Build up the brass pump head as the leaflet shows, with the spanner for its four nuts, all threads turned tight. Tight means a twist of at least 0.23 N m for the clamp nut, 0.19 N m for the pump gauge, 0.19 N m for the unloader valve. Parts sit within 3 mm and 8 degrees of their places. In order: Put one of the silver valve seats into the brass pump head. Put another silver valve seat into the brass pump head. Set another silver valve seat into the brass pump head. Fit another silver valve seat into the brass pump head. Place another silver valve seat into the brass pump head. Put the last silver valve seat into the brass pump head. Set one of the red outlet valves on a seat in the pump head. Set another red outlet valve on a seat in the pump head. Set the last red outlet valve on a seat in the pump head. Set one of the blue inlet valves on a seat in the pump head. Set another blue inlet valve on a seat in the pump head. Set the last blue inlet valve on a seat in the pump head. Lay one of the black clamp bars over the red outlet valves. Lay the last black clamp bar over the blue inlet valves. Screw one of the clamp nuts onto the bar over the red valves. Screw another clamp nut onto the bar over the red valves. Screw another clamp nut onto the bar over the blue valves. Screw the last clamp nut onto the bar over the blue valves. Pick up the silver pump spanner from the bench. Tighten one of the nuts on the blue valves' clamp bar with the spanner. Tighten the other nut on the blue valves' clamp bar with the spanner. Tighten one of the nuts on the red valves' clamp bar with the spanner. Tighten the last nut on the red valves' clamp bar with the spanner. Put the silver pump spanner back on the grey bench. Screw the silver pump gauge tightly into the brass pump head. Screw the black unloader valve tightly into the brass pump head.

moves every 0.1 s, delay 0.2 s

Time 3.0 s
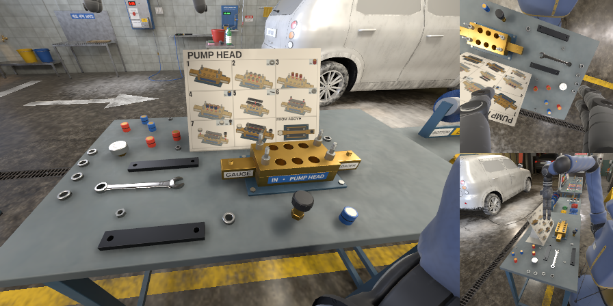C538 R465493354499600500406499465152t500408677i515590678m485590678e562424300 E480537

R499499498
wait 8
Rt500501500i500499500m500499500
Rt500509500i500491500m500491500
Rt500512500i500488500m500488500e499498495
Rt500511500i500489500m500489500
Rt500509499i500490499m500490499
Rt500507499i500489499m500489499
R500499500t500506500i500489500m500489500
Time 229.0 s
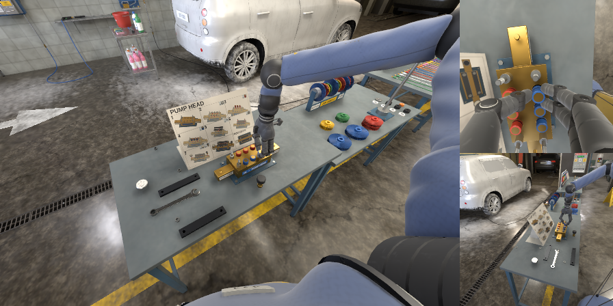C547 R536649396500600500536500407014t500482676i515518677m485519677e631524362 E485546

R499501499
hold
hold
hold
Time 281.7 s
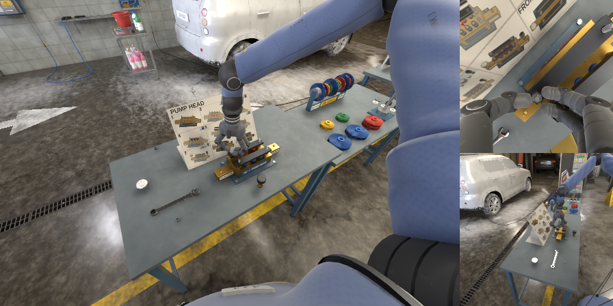C547 R502647393500600500598500478014t500481658i515518660m485518660e592502374 E485546

R499499498500448500500m500499500
R499501497500452500500t500505500i500495500m500495500e501503501
R499501498500459500500e513520505
R501500499500472500500m500495500e517526506
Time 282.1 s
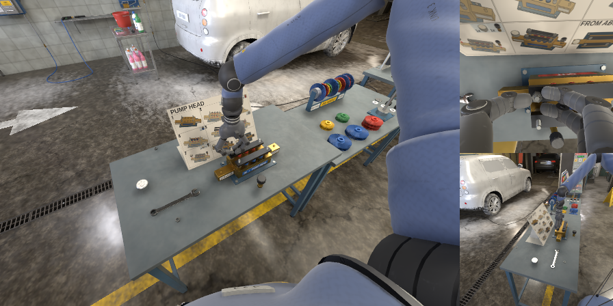C547 R503648392500600500587500550014t500481658i515518660m485517660e589498373 E485546

R501499499500487500500t500503500i500495500m500495500
R500499499t500498500i500495500m500495500
Rt500499500m500495500
R499500499500509500500i500498500m500499500e509517503
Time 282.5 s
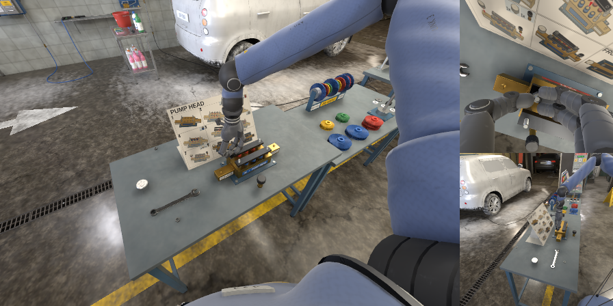C547 R503648392500600500565500576004t500485659i515512660m485511660e593504374 E485546

R499499499500523500500t500503499i500499499m500499499e515526505
R499500499500537500500t500505498i500498498m500498498
R499500499500546500500i500498498m500497498
R498500499501549500500t500505498i500497498e506513502
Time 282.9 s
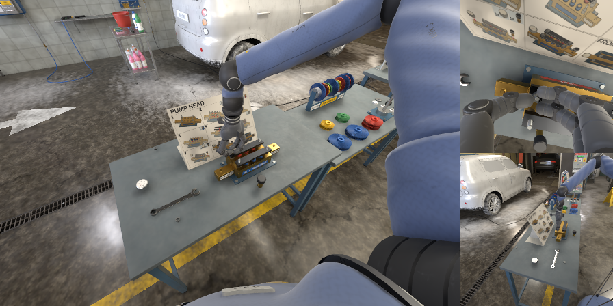C547 R503648392500600500579500561004t500484659i515510660m485510660e596509375 E485546

R499499500501550500500t500505498m500496498
R499499500500551500500t500505498i500496498m500495498
R499500500500551500500t500506497i500495498e505513502
R500500500500550500500
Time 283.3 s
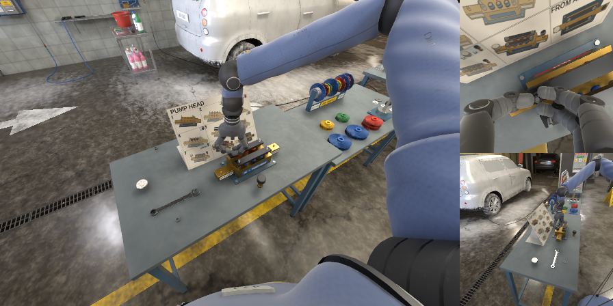C547 R503648393500600500600500496003t500485659i515511660m485510660e598514376 E485546

R500500500500550500500
R500500500500550500500e503512502
R500500499500550500500e501505501
R500500499500549500500e500501500
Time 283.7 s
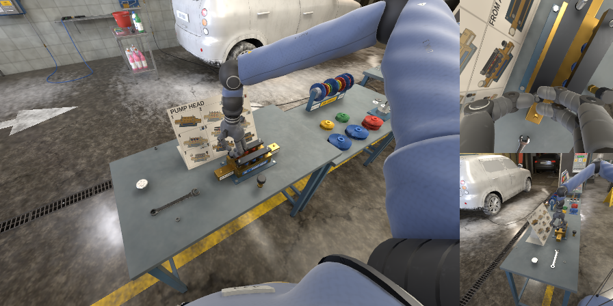C547 R503648393500600500572500431003t500485659i515511660m485510660e601519377 E485546

R500500499500547500500
R500500499500547500500e503509501
R500500499500548500500
R500500499500550500500
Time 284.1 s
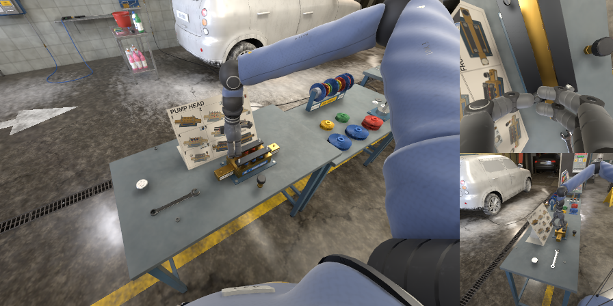C547 R503648393500600500512500401003t500485659i515511660m485510660e601520377 E485546

R500500498500550500500e504511501
R500500498500550500500
R500500498500550500500
R500500498500550500500e502511501
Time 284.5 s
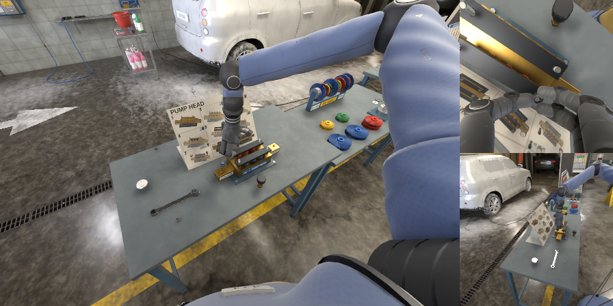C547 R503648393500600500444500417003t500485659i515511660m485510660e603524377 E485546

R500500498500550500500
R499500498500550500500e504508500
R499500498500550500500
R499500498500550500500
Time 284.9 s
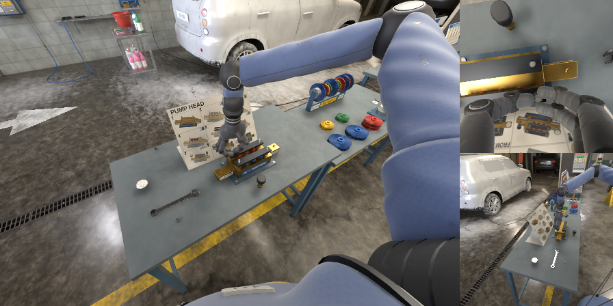C547 R503648393500600500403500475003t500485659i515511660m485510660e604528377 E485546

R499500498500550500500e502510501
R499500498500550500500
R498500498500549500500
R498500498500548500500e503505500
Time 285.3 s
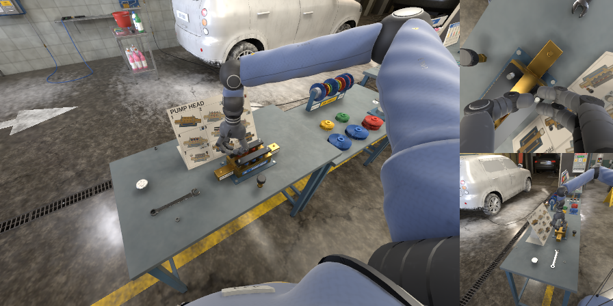C547 R503648393500600500410500545003t500485659i515511660m485510660e605531378 E485546

R498500498500544500500e497487499
R498500498500537500500t500505497i500496498e492473498
R499500499500522500500t500502499i500499499m500499499
R499499499500508500500t500499500i500501500m500501500e498492499
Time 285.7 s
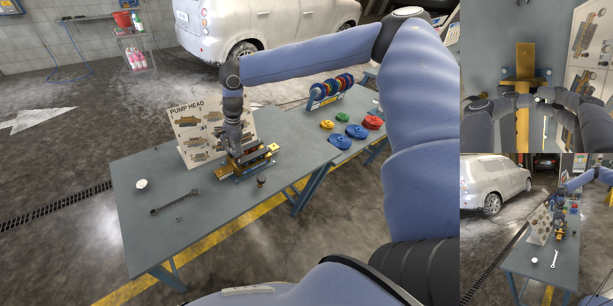C547 R503648392500600500457500590003t500485658i515511660m485510660e604530378 E485546

Rt500498500i500502500m500502500
R499499499500500500500t500496500i500504500m500504500
Rt500495500i500505500m500505500
hold
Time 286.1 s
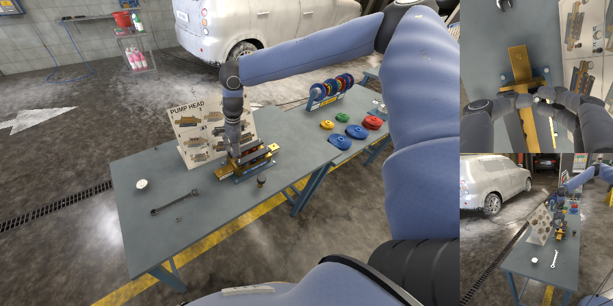C547 R503648392500600500469500595006t500483658i515512660m485511660e603524377 E485546

Rt500499500i500504500m500504500
Rt500501500
hold
hold
hold
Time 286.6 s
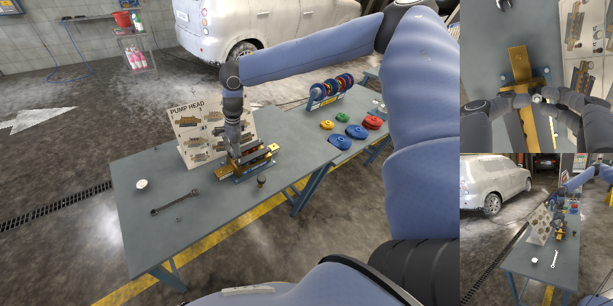C547 R503648392500600500469500595015t500480658i515518660m485517660e603525377 E485546

R499498499500485500500
R500497499500470500500
R500496499500458500500e498493499
R500497499500453500500e499489498
R499497499500450500500
